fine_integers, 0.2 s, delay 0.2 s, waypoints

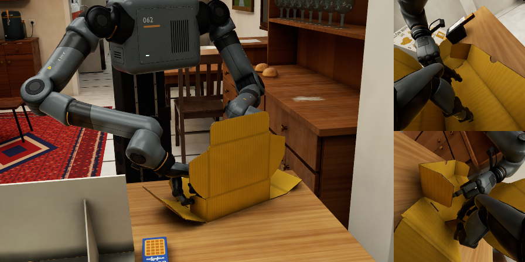R 501 -142 39, 37 12 -92, -5 99 10, 0, tips 17 35 107, 24 50 108, 6 45 63, -14 42 56. L 464 -21 33, 0 0 -100, 0 100 0, 54, tips 17 4 123, 27 -89 128, 6 -44 75, -13 -40 67. Base. Camera 1414 -721 589, -80 52 -30, 55 84 -3
50113,-14177,3865,-409,27533,1574,0,1716,3524,10684,2416,4951,10803,560,4503,6312,-1353,4247,5600,46378,-2111,3275,40,31367,-43,5388,1696,421,12335,2729,-8857,12761,560,-4379,7477,-1309,-4011,6673,0,0,0

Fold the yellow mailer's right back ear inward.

50146,-14200,3712,-453,27557,1551,3,1858,4136,10392,2319,4199,10265,560,4457,6336,-1328,4145,5716,45576,-368,12116,-638,31606,-2141,4141,1705,-630,11905,2727,-8397,11826,560,-4380,7487,-1315,-4010,6683,4,-2,-1
